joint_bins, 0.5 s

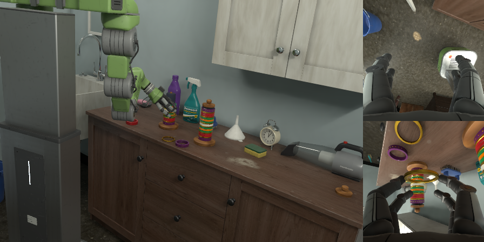R joints -20 6 22 86 82 130 114, 551 -227 148, 29 -70 -65, 93 38 0, 66, tips 19 -44 147, 18 38 147, -18 31 146, -18 -32 146. L joints 45 -14 54 67 52 -137 97, 364 478 59, 0 0 -100, 0 -100 0, 126, tips 18 74 147, 18 -74 147, -18 -74 147, -18 74 147. Torso joints 737. Base. Camera -987 -876 646, 89 34 -31, 39 -92 9

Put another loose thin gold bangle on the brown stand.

126 163 144 111 128 131 83 102 128 128 128 128 128 128 128 128 128 128 128 128 128 128 128 128 128 128 128 255 128 128 128 128 128 128 128 128 128 128 128 128 128 128 128 128
